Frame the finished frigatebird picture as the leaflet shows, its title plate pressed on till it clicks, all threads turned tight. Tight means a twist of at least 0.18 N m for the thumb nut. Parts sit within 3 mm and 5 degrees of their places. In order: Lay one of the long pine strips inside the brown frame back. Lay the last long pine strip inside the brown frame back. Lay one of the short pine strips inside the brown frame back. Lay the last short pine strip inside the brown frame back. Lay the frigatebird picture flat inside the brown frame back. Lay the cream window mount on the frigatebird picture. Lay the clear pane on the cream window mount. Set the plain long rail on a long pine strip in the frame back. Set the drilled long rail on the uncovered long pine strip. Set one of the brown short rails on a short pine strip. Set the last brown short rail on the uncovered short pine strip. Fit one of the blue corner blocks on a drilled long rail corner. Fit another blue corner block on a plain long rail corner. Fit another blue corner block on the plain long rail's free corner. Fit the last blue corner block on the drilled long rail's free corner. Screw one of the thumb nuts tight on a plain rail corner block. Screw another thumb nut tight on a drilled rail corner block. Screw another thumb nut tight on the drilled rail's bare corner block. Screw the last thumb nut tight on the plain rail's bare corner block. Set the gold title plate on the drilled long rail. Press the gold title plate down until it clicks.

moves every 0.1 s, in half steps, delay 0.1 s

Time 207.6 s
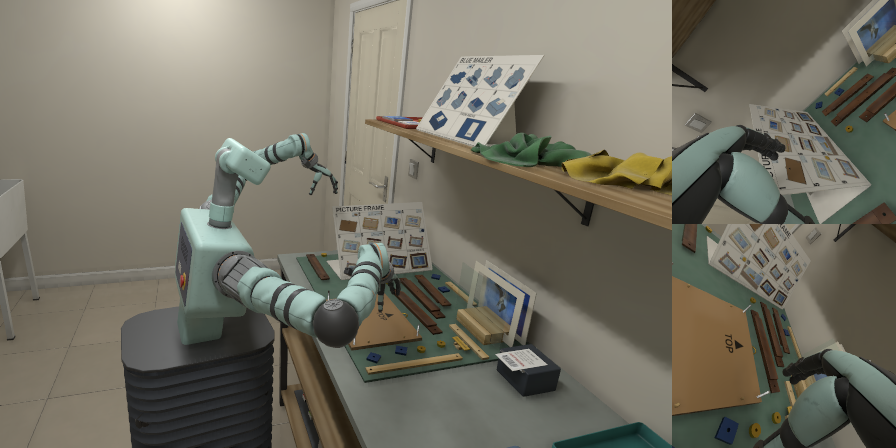C519 R540655533508600502555494583081t513490603i520589604m506590605e503618442 L491608656500600500409500458080t513510603i520411604m506410605e408596675

R486504494498504510500
hold
hold
R498496500500500500500
hold
R502502498500496500500t500504501i500493501m500496500 L490500504
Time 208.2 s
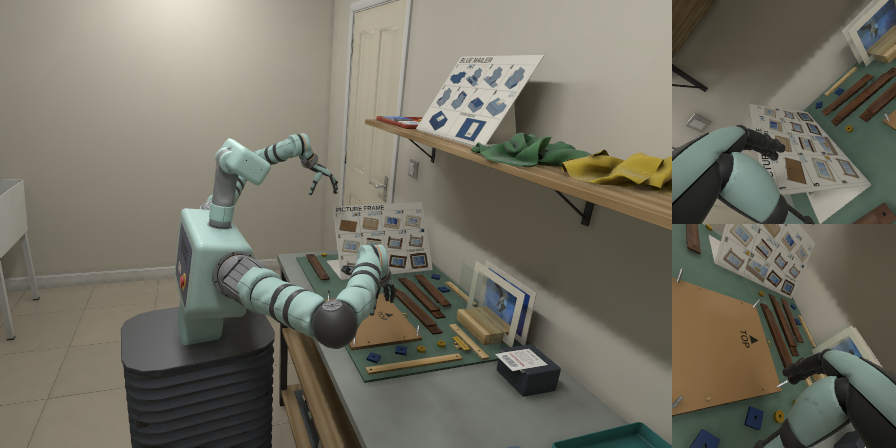C519 R538656532500600500558500582081t513490603i520589604m506590605e502618442 L491608656500600500409500458080t513510603i520411604m506410605e408596675

R512510494500486500500t500509501i500487501m500490500 L472508512
R522518490500476500500t500511501i500486501m500488500 L450518519500502502500
R530526488500468500500t500513500i500489500m500488500 L430526527
R536532487500464500500t500511500i500489500m500488500 L419530535500504500500
R538532487500462498500t500512500i500489500m500488500 L417530535
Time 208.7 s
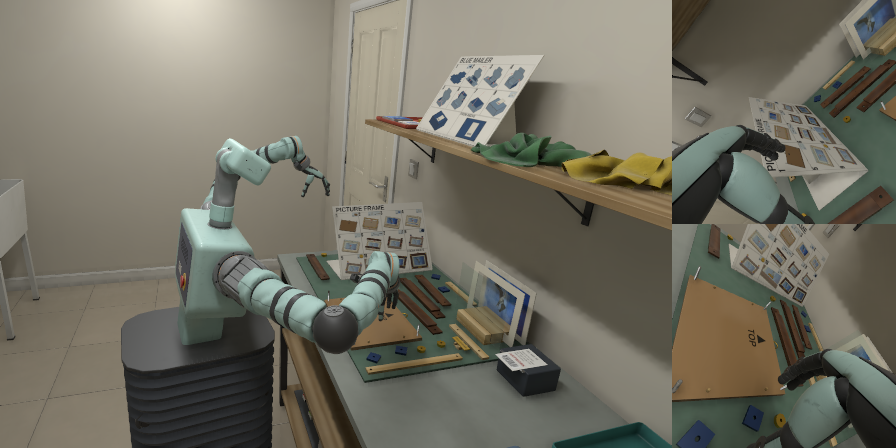C519 R544661530499600500540500592059t513503605i520573606m505576605e504624443 L479613662500600500409500459080t513510603i520411604m506410605e389597675

R538532487500462498500t500511500i500496500m500488500 L426528531500502500500
R538532487500462500500t500505500i500495500m500495500 L442522523500502502500
R538534487500462500500t500504500m500496500 L460514515500502502500
R538534487500462498500t500501500i500498500 L482504508
R538532487498462498500t501516497i500492498m500491498
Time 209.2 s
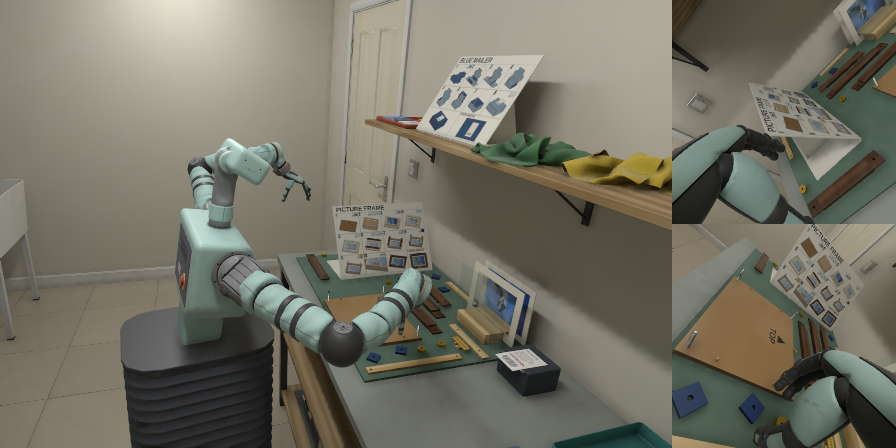C519 R554671526499600501505499600038t513514605i520563606m505564605e509635450 L464620668500600500408500461080t513510603i520411604m506410605e371595667

R538532487498462498500t500502500i500499500m500499500
R534530488500466498500
R526522490500472498500
R518514492498480498500
hold
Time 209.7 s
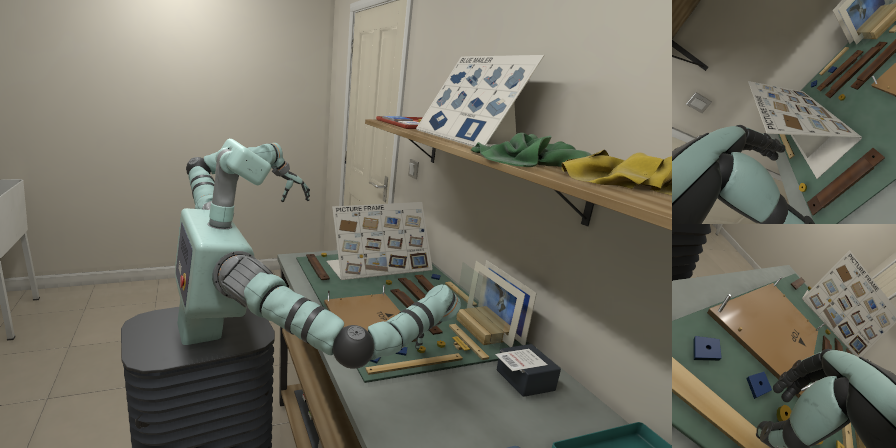C519 R564680524499600501473499596033t513517605i520562606m505562605e515641460 L464620668500600500408500461080t513510603i520411604m506410605e371595668

hold
R498496498500500500500
hold
R498498500
hold
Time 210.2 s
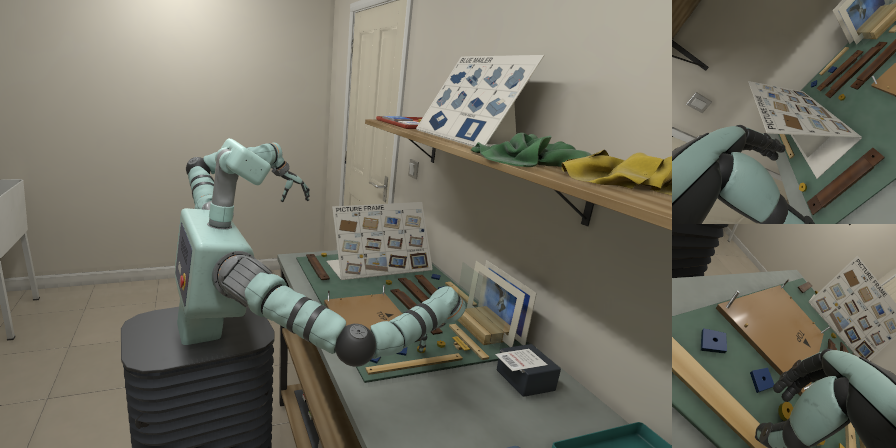C519 R565680523500600500471500596033t513516605i520562606m505562605e515641460 L464620668500600500408500461080t513510603i520411604m506410605e371595668

hold
R496494498 L496496498
hold
L496496500
hold
hold
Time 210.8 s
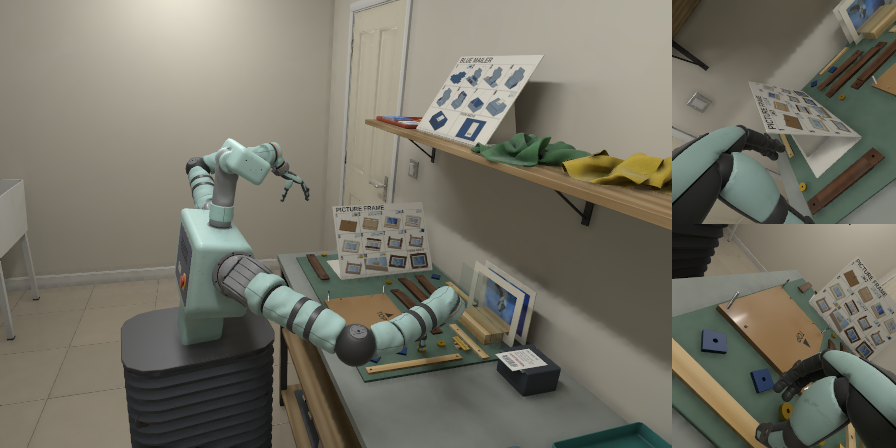C519 R564680523500600500471500596033t513516605i520562606m505562605e515641460 L463620668500600500408500461080t513510603i520411604m506410605e370595667

R500520502 L498498498
R502544502
R502552500
R500548500
R500542500
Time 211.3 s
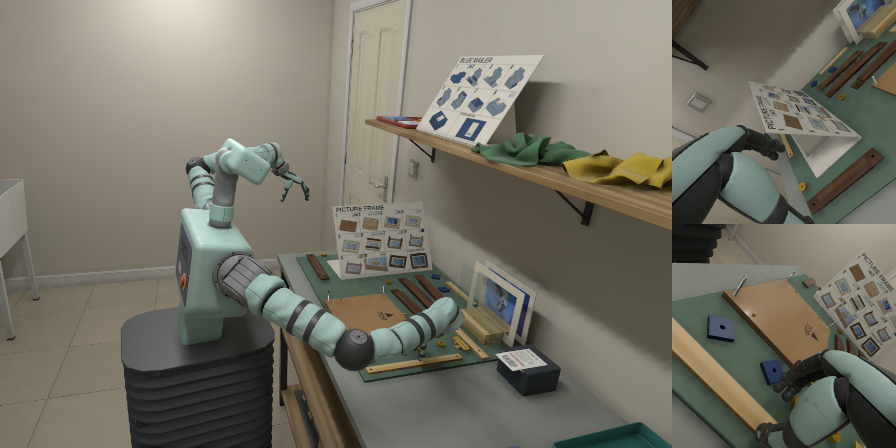C519 R565691523499600500471500596033t513516605i520562606m505562605e514647462 L463620668500600500408500461080t513510603i520411604m506410605e370595667

R498534500
R498518498
R498504500
hold
hold
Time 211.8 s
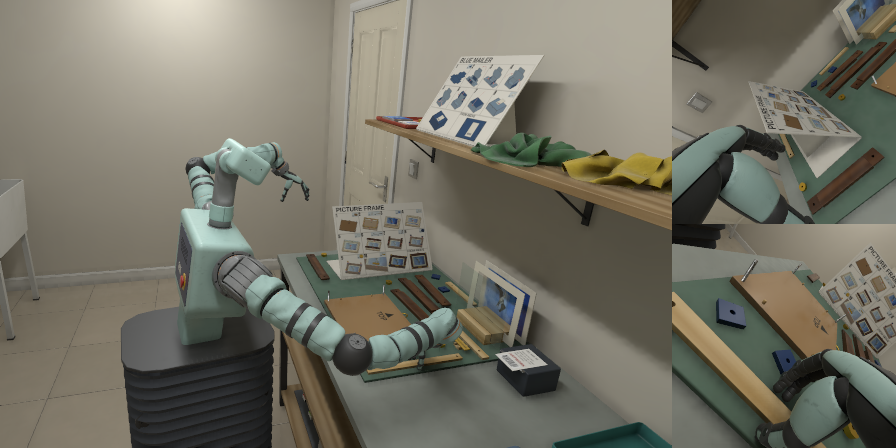C519 R565696524500600500471500596034t513516605i520562606m505562605e514649463 L463620668500600500408500461080t513510603i520411604m506410605e370595667

Rt500503500i500497500m500497500
R498500498t500505500i500494500m500495500
Rm500495500
Rt500505500i500494500m500495500
Rt500505500i500493500m500495500
Rt500505500i500493500m500495500
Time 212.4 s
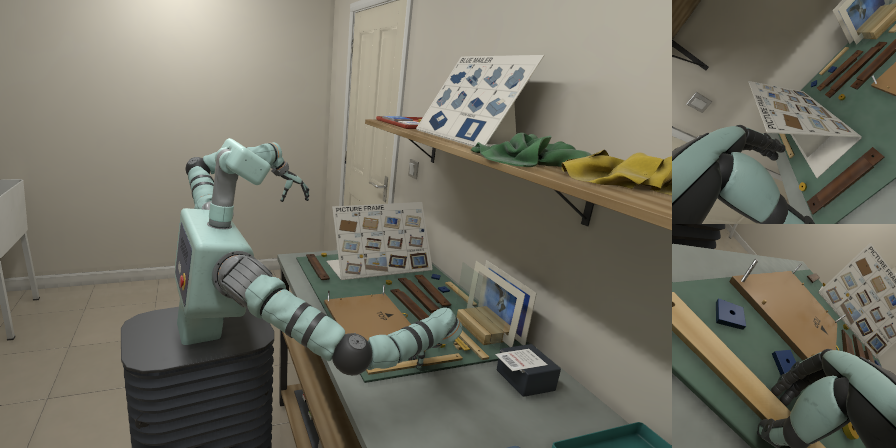C519 R565696524500600500471500596023t513521605i520556606m505556605e514649463 L463620668500600500408500461080t513510603i520411604m506410605e370595667

Rt500501500i500493500m500499500
Rt500504499i500496499m500498499
Rt501510497i499495498m500496498
Rt501515496i499493497m500494498
Rt501515496i499492497m499494498
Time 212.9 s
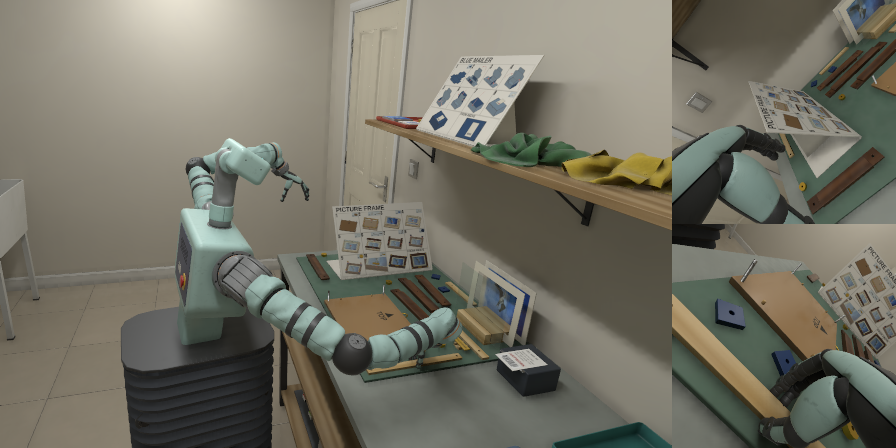C519 R565696524500600500471500596020t513522604i520554606m506555605e514649463 L463620668500600500408500461080t513510603i520411604m506410605e370595667

Ri499491497m499493497
hold
hold
R498472498
R498442498
R498414498
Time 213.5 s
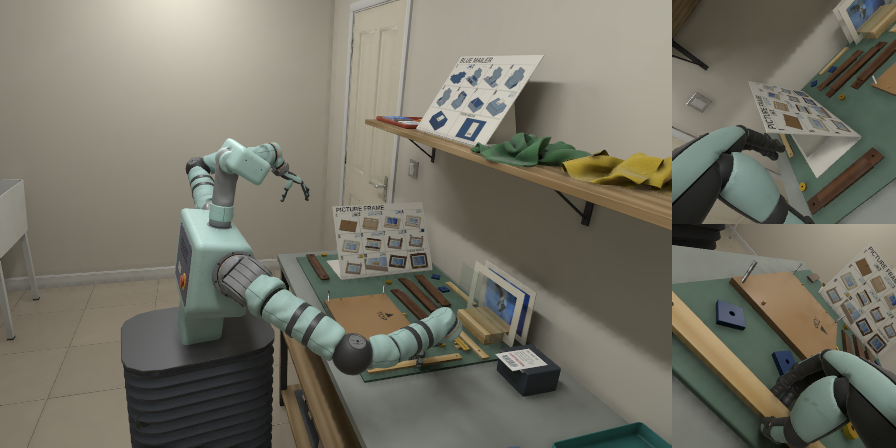C519 R565692524500600500471500596019t513522605i521554605m505554605e514647462 L464620668500600500408500461080t513510603i520411604m506410605e370595667

R498404502
R496428516500512500500
R492462532500524500500
R493486544500532500500
R495496550500536500500
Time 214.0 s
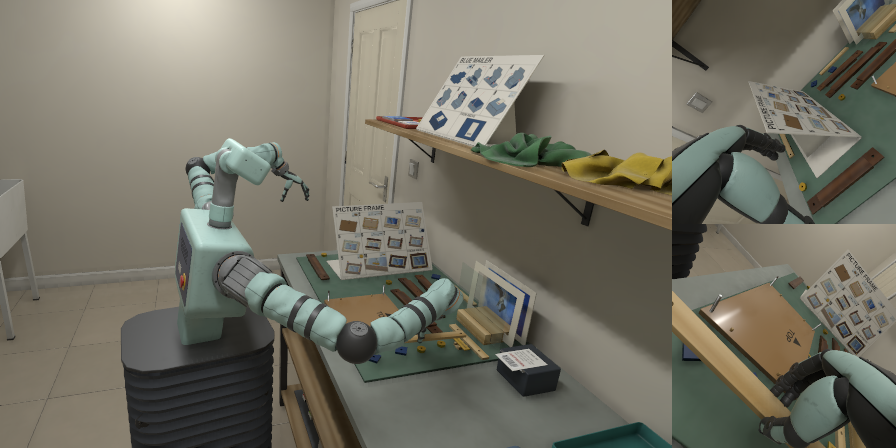C519 R564675528500600499483501599019t513522605i521554605m505554605e515640461 L463620668500600500408500461080t513510603i520411604m506410605e370595667

R495498552502536500500
R495498552502536498500
R495498554500536498500
R495496554500536500500
R495498552502536500500
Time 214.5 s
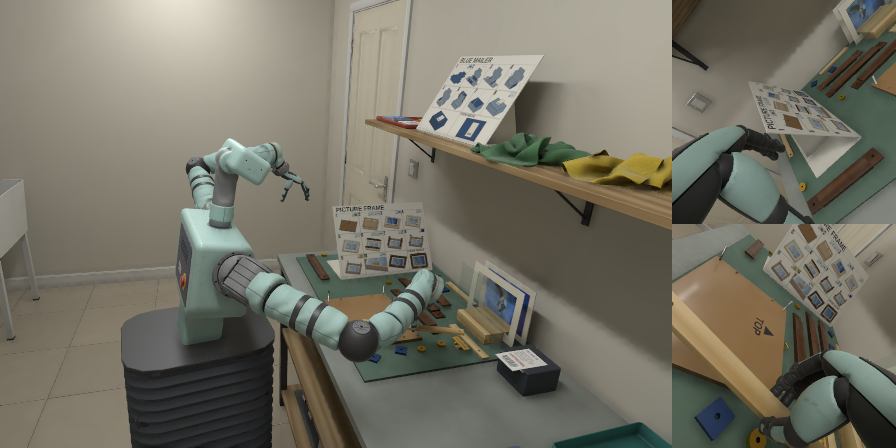C519 R564676543500600499518501598019t513522605i521554605m505554605e517640464 L463620668500600500408500461080t513510603i520411604m506410605e370595667

R497498552502536500500
R495498552500536500500
R495498552500536498500
R495496552502536498500
R495496552502536500500
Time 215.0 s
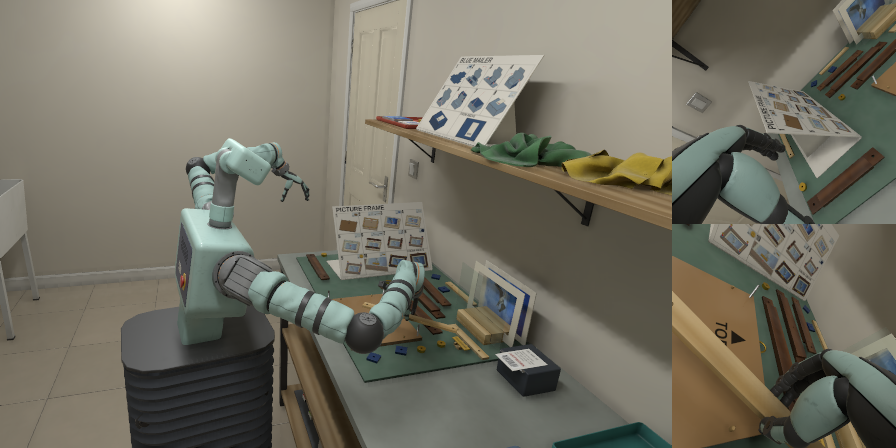C519 R563676558500600499550501587019t513522605i521554605m505554605e521640473 L463620668500600500408500461080t513510603i520411604m506410605e370595667

R495498552500536500500
R497498552500536500500
R497498552500536500500
R495498552500536498500
R495496552502536498500
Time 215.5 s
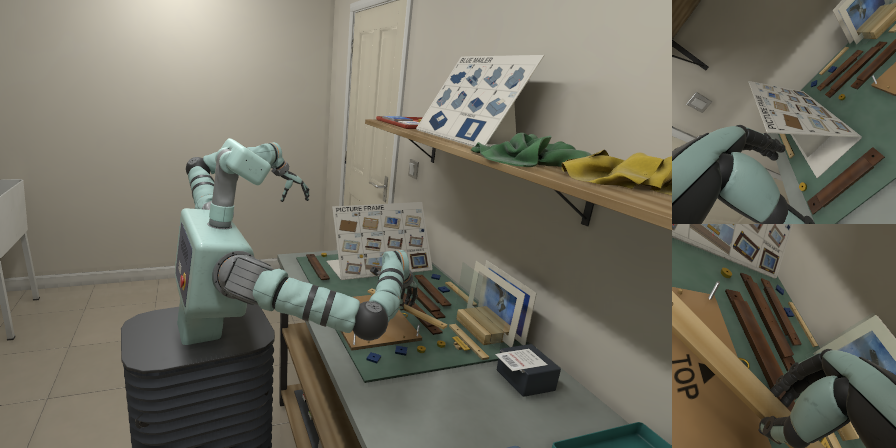C519 R563676573499600499576501565019t513522605i521554605m505554605e525640488 L463620668500600500408500461080t513510603i520411604m506410605e370595667

R495496552502536498500
R495498550500536500500
R495498548500536500500
R495498540500530498500
R498496528502520498500t502515496i498491498m500494498
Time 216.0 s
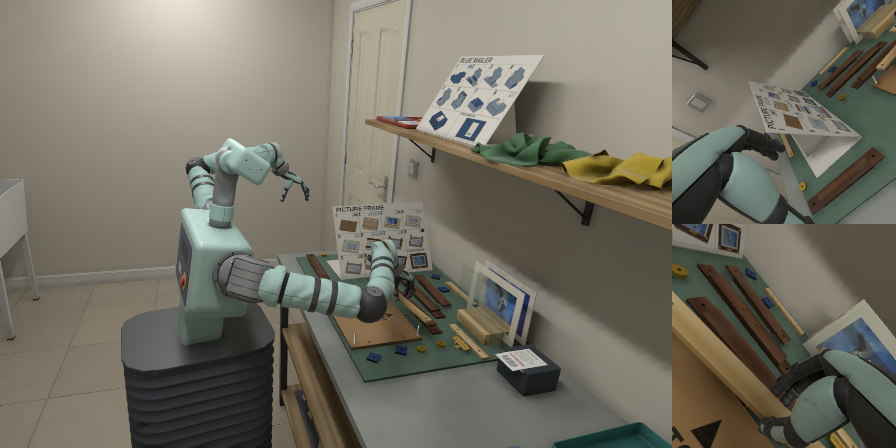C519 R562676587500600499593500536019t513522605i521554605m505554605e525639507 L463620669500600500408500461080t513510603i520411604m506410605e370595667

R498496512502510500500
hold
hold
hold
hold
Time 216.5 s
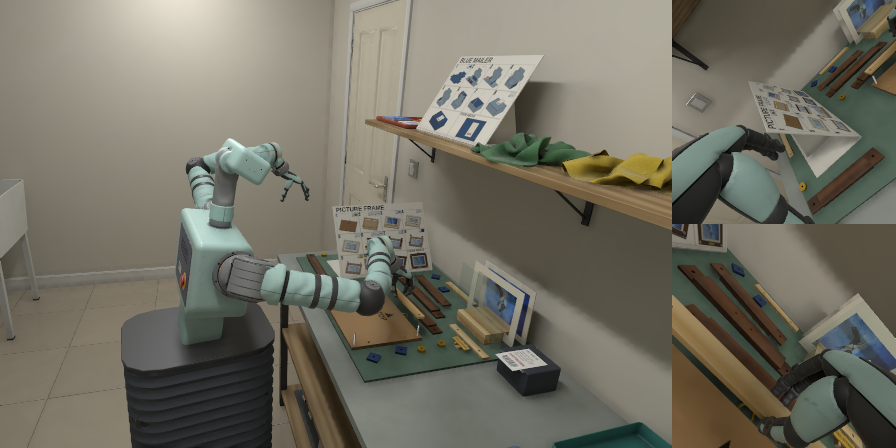C519 R562676590500600500596500530019t513522605i520554606m505554605e525639509 L463620668500600500408500461080t513510603i520411604m506410605e370595667

hold
hold
hold
hold
R502516496502502500500
R504532494
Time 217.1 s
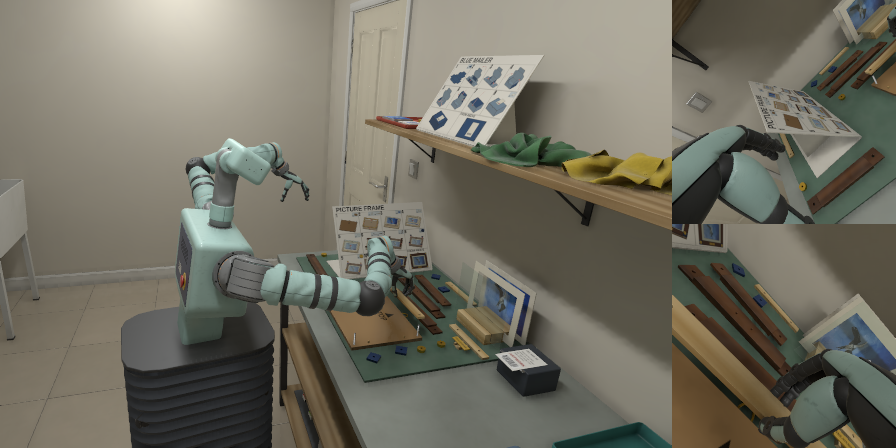C519 R562678590500600501596500529019t513522605i520554606m505554605e524640509 L463620669500600500408500461080t513510603i520411604m506410605e370595667

R502524496502502500500
hold
R500498498502500500500
hold
R498496496
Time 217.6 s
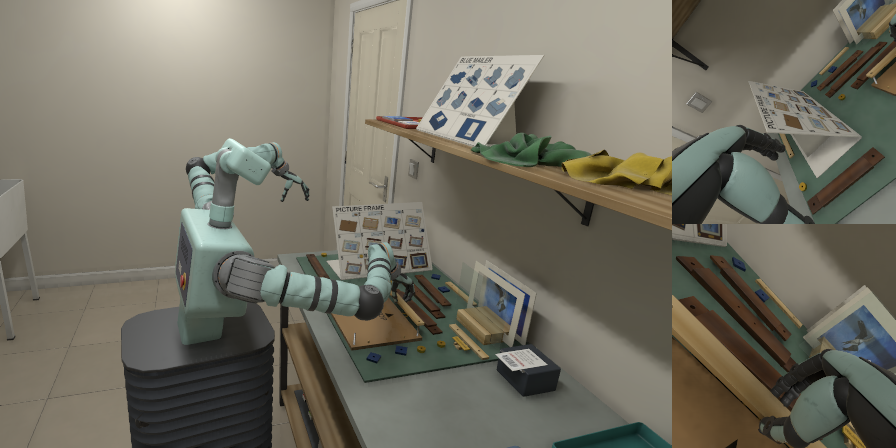C519 R562681590500600502596500529019t513522605i520554606m505554605e524642509 L463620669500600500408500461080t513510603i520411604m506410605e370595667

hold
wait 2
R498498498
R498500498
R498502498
hold
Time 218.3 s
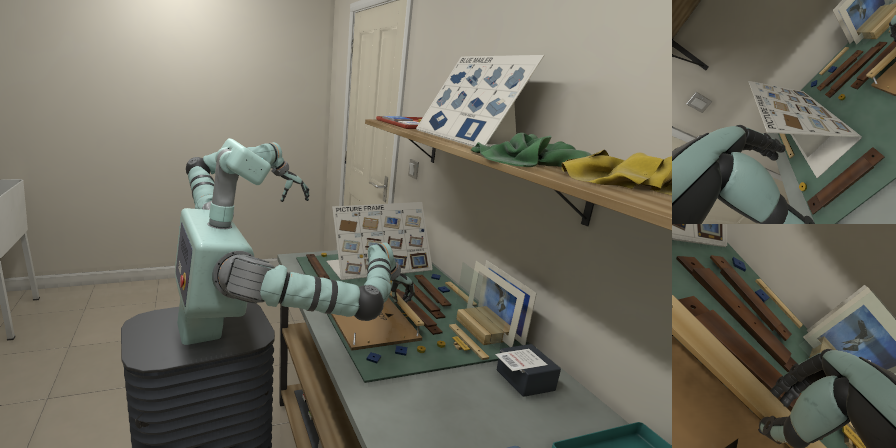C519 R562682590500600502596500528019t513522605i520554606m505554605e524642509 L463620669500600500408500461080t513510603i520411604m506410605e370595667

R500500498
R504500498
R504498496
R500496496
R496498496
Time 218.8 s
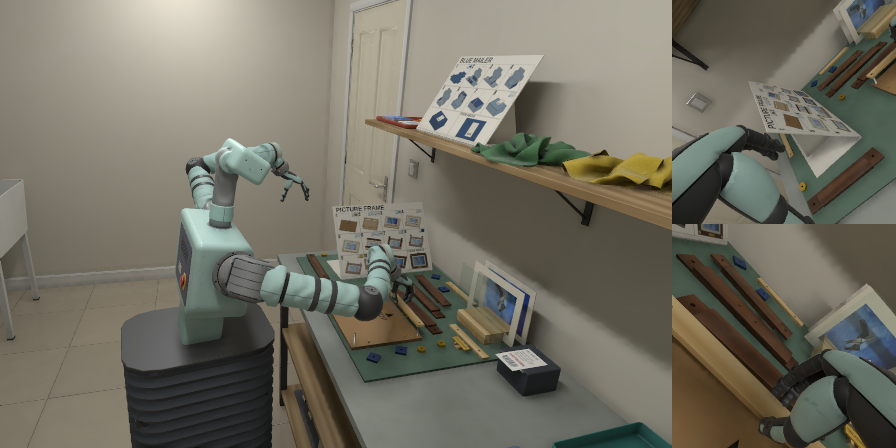C519 R563683590500600502596500529019t513522605i520553606m505554605e524642509 L463620669500600500408500461080t513510603i520411604m506410605e370595667

R492498496
R490498498
R496498500
R500496500
R504496498
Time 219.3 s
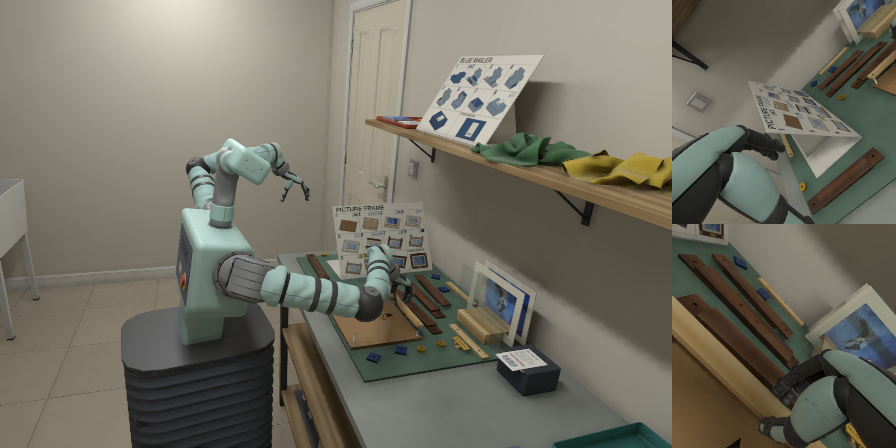C519 R562683590500600502596500528019t513522605i520553606m505554605e524642509 L463620669500600500408500461080t513510603i520411604m506410605e370595667

R504498496
R500500496
hold
R498500496
hold
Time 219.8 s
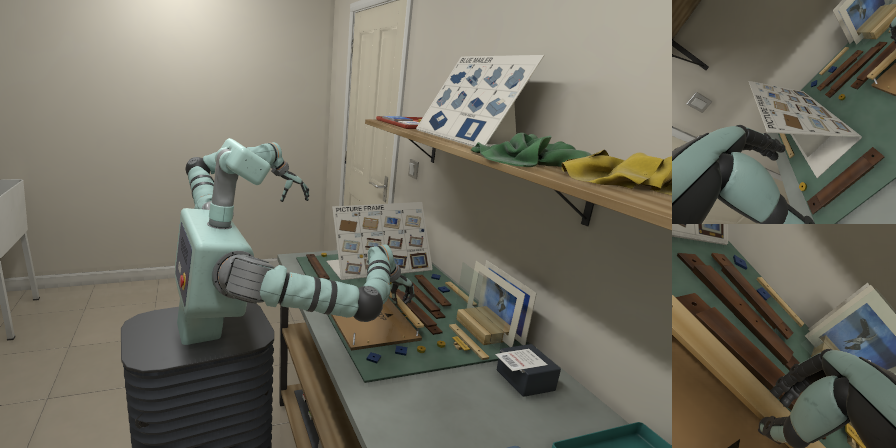C519 R562683590500600502596500529019t513522605i520553606m505554605e524643508 L463620669500600500408500461080t513510603i520411604m506410605e370595667

hold
hold
R500506500
R502516500500498500500
R502522498
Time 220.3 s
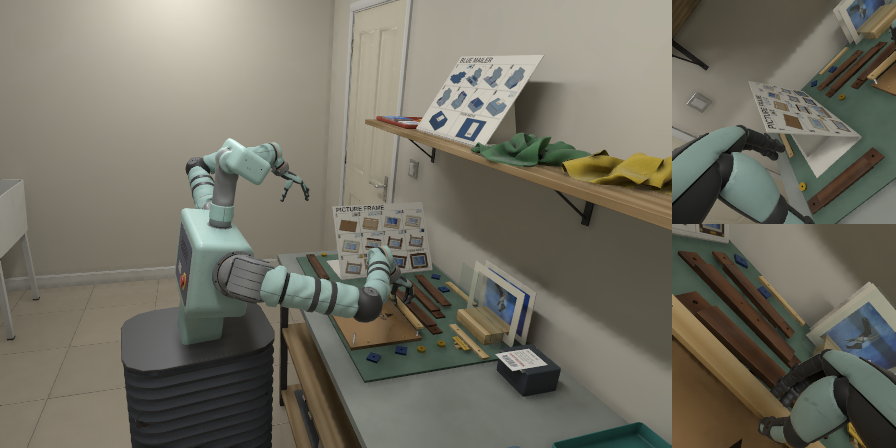C519 R562685590500600502596500529019t513522605i520553606m505554605e523644509 L463620669500600500408500461080t513510603i520411604m506410605e370595667

R502528498m500496499
R500528498
R500524498t501512497i499494498m500497499
R500514498t500504499i500498499m500499499
Rt500499500i500501500m500500499
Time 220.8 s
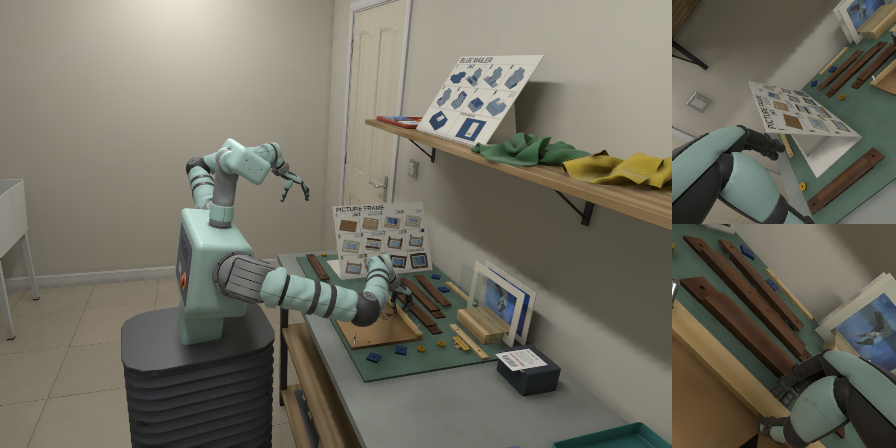C519 R563692590500600502596500529020t513521605i520553606m505554605e522647509 L463620669500600500408500461080t513510603i520411604m506410605e370595667

Rt500499500i500501500m500501500
Rt500498500i500502500m500502500
Rt500498500i500502500m500503500
Rt500495500i500507500m500506500
Ri500507500
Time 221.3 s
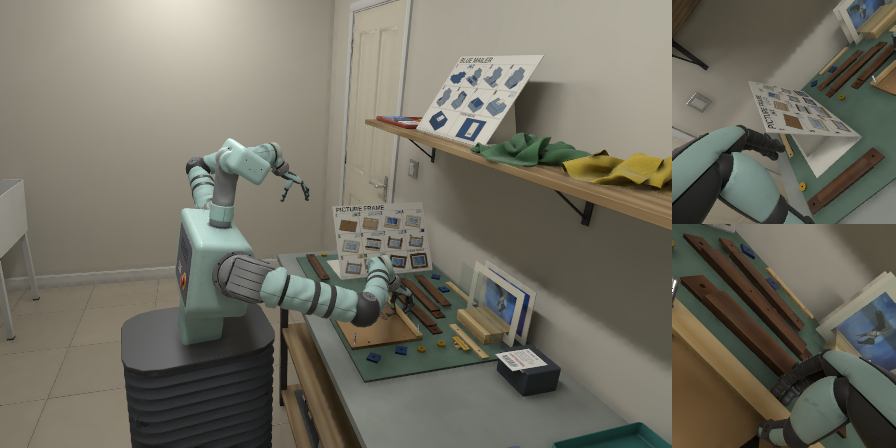C519 R563692590500600502596500529027t513518605i520557606m506558605e522647509 L463620669500600500408500461080t513510603i520411604m506410605e370595667

Rt500499499
Ri500502499
Rt500501500m500501500
hold
hold
R498468498
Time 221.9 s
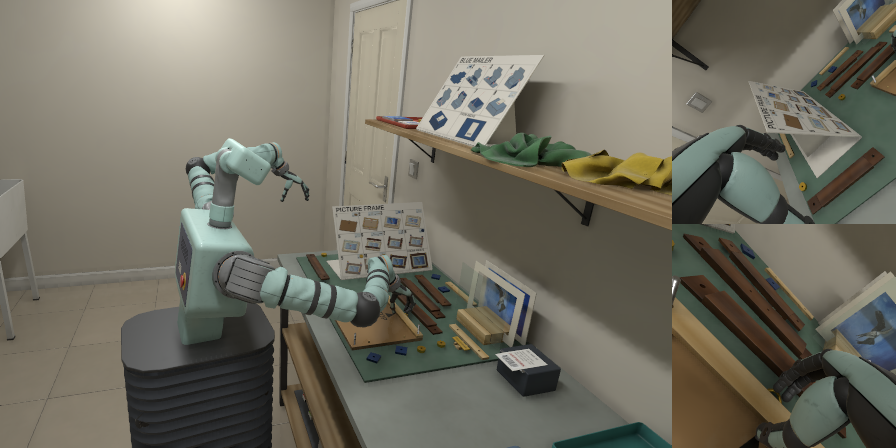C519 R563692590500600502596500529033t513516605i520562605m506562605e522647509 L463620669500600500408500461080t513510603i520411604m506410605e370595667

R498436494
R494414482500498500500e512456484
R488404468e514450470
R483414444500498500500
R477428424500496500500
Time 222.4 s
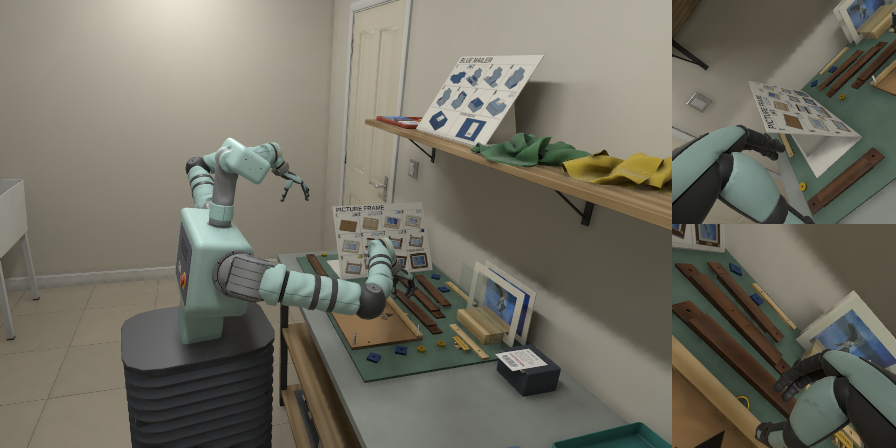C519 R561672583500600502595499531033t513516605i520562605m506562605e525637501 L463620669500600500408500461080t513510603i520411604m506410605e370595667

R475436414498494502500
R475440410498494502500
R475440410
R473440410498496502500
R473440410498494502500
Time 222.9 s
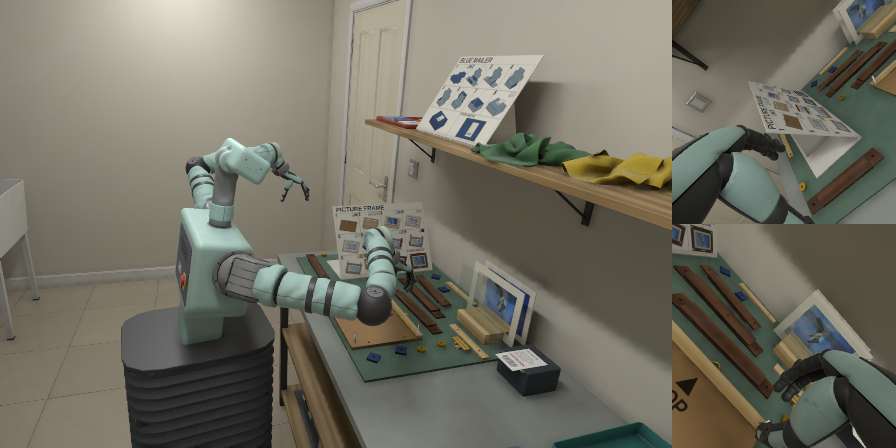C519 R554655560500600502594499535033t513517605i520562605m506562605e524627478 L463620668500600500408500461080t513510603i520411604m506410605e370595667

R473442410
R473442408498496502500
R473440408498494500500
R473440410500494500500
R473442410498496502500
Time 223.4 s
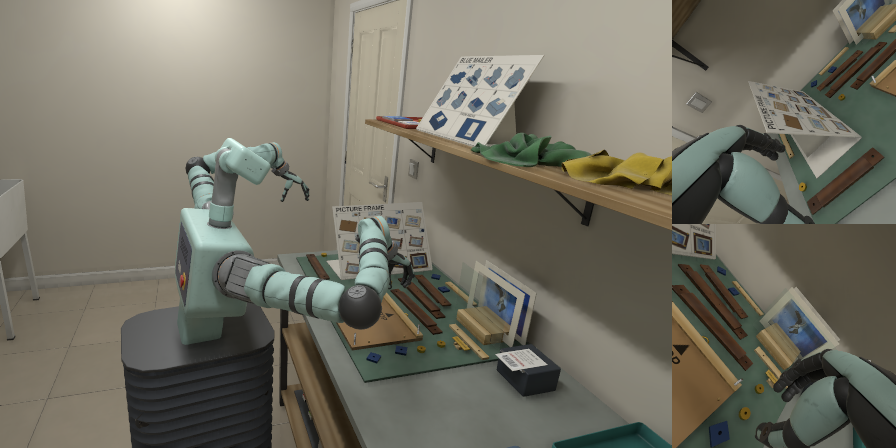C519 R547640536501600501592499540033t513517605i520562605m506562605e512614454 L463620668500600500408500461080t513510603i520411604m506410605e370595667

R473440410498496502500
R473440410498494502500
R473440410
R475442414500496500500
R479452430500496500500
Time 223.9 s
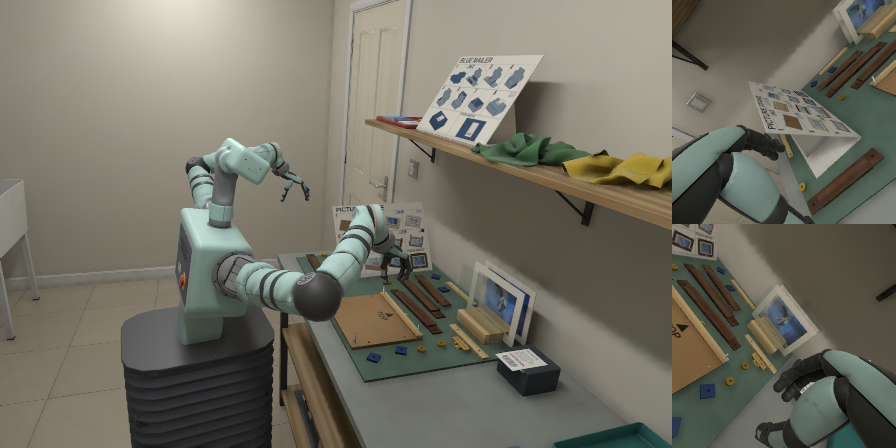C519 R541625512500600500590499543033t513517605i520562605m506562605e486597436 L463620668500600500408500461080t513510603i520411604m506410605e370595667

R483464448
R492480472
R498492490
hold
hold
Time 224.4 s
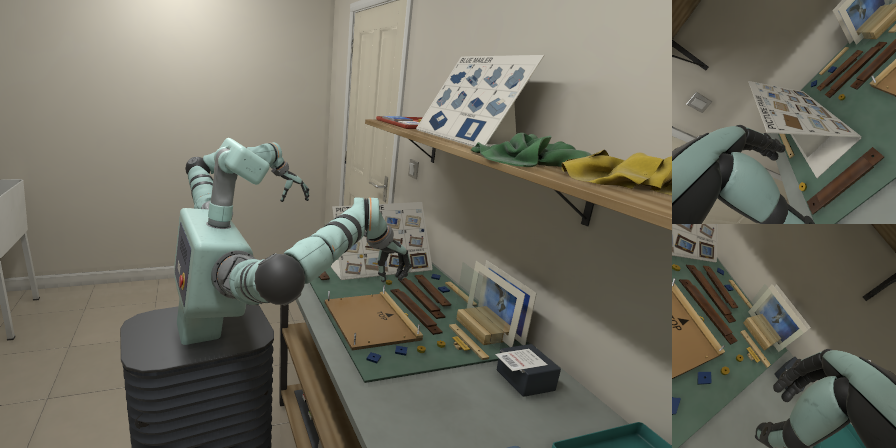C519 R539620505500600500590500544033t513517605i520562605m506562605e476591434 L464620668500600500408500461080t513510603i520411604m506410605e371595668

R496498500500498500500
B499503497
R498496498500500500500 B497509492
B495515487
R492494506 B493521482
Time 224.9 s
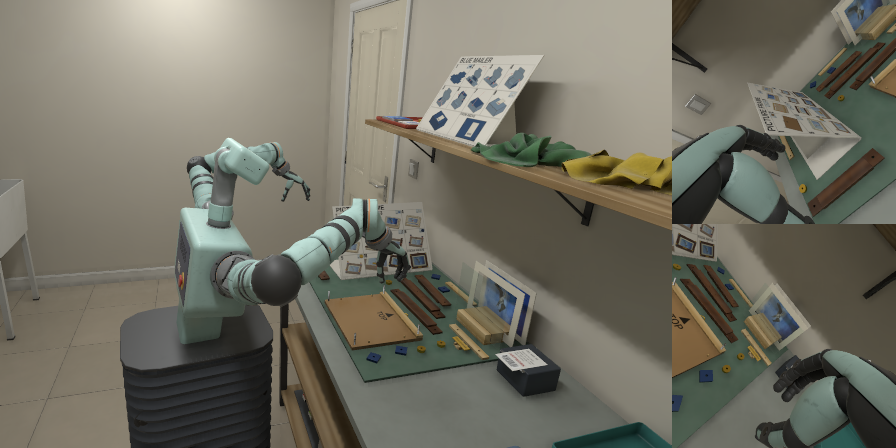C519 R536620504500600500590500543033t513517605i520562605m506562605e471591435 L464619669499600500407500463080t513510603i520411604m506410605e371595671

B490527477
B488533471
B487539466
B486544462
B485548458
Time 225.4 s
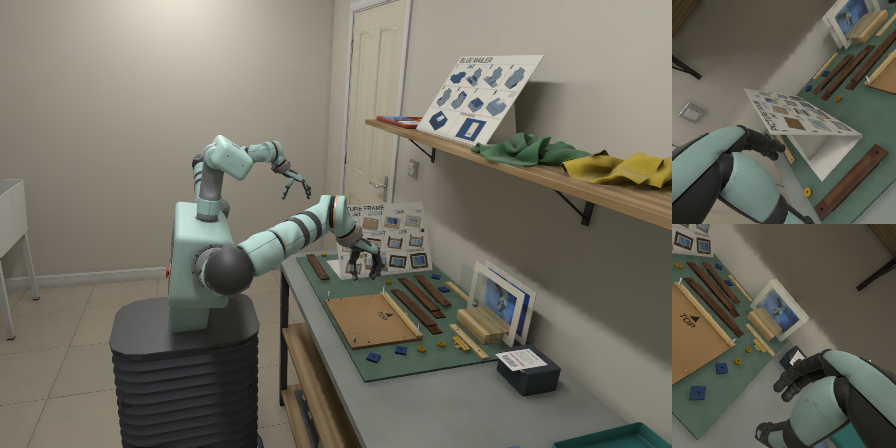C519 R516620505500600500595500532033t513517605i520562605m506562605e445591444 L464619677500600500403500474080t513510603i520411604m506410605e372595690

B484552454
B482557451
B481560448
B481563446
B480566444
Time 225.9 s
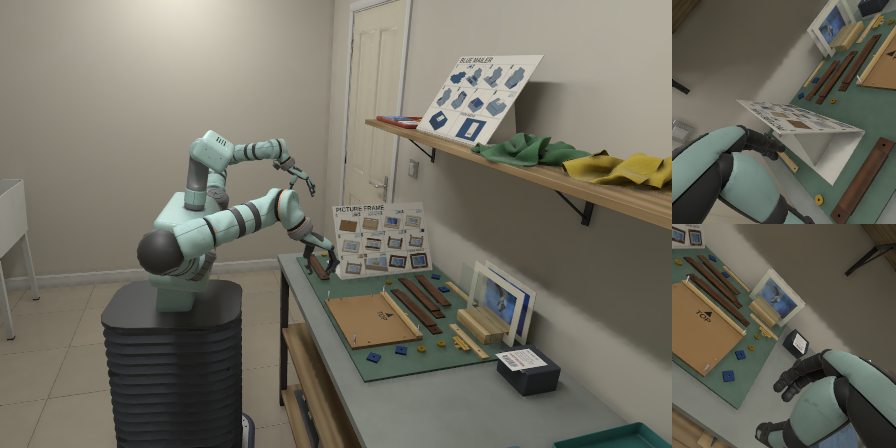C519 R486620511500600500599500513033t513517605i520562605m506562605e405591464 L468619690500600500400500493080t513510603i520411604m506410605e380595719

B479567442
B479568440
B479569440
B479569441
B480569441
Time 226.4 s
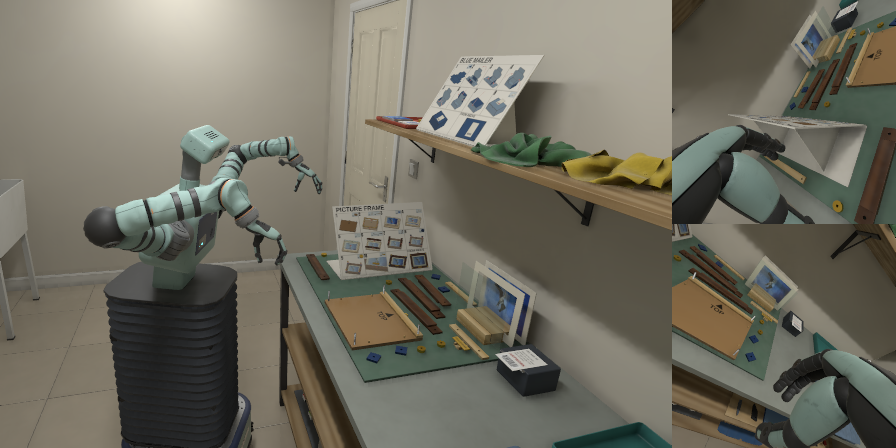C519 R453620525500600500600500491033t513517605i520562605m506562605e363591498 L475620704500600500401500516080t513510603i520411604m506410605e396595752

B480567442
B480565443
B481563445
B481561448
B482557451
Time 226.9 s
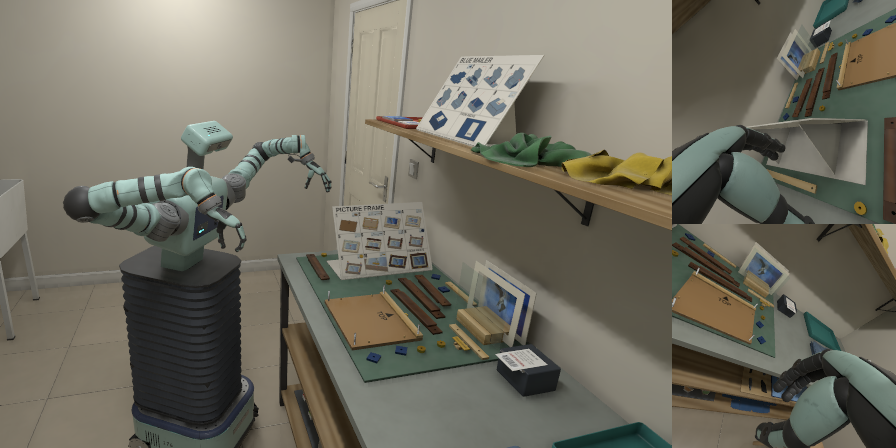C519 R425620545500600500595500470033t513517605i520562605m506562605e331591538 L485620715500600500407500536080t513510603i520411604m506410605e418595779

B483553454
B485549458
B486544462
B487539466
B489533471
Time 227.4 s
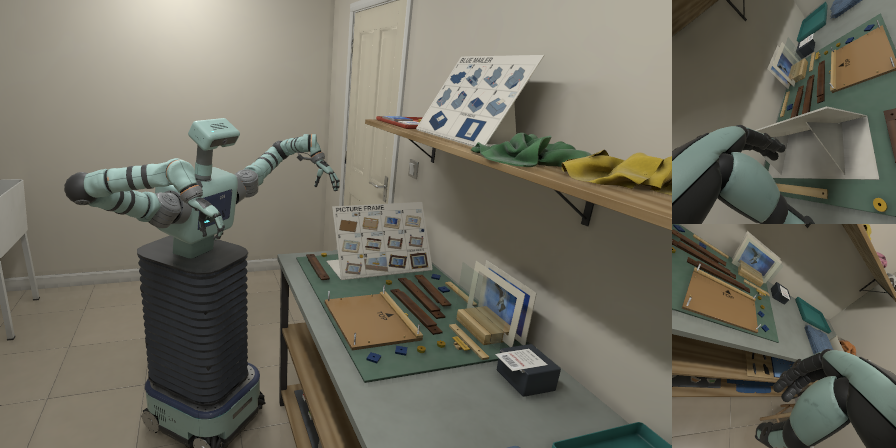C519 R408620564500600500589500455033t513517605i520562605m506562605e314591571 L494620722500600500414500551080t513510603i520411604m506410605e437595796

B491527476
B493521481
B495516486
B497510492
hold
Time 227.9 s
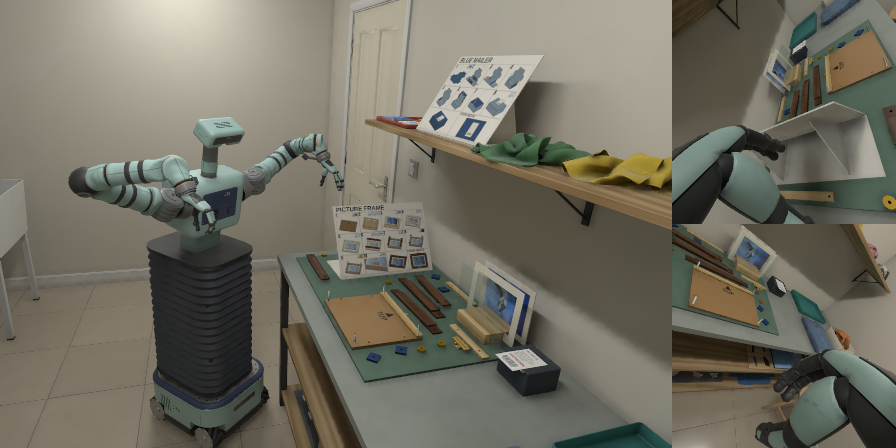C519 R402620572500600500586500449033t513517605i520562605m506562605e309591585 L498620725500600500417500556080t513510603i520411604m506410605e447595801

hold
hold
hold
hold
hold
